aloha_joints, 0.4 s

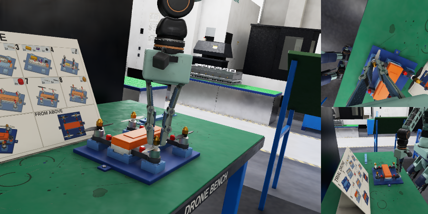R joints -44 36 -3 94 2 50 -87, 425 350 92, 0 -1 -100, 79 61 -1, 15. Torso joints 346. Base. Camera 109 888 287, 50 -84 -21, -84 -53 13
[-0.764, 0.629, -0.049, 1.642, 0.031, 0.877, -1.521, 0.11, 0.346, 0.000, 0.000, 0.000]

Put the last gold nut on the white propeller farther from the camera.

[-0.921, 0.646, -0.265, 1.644, 0.198, 0.882, -0.770, 0.08, 0.346, 0.000, 0.000, 0.000]
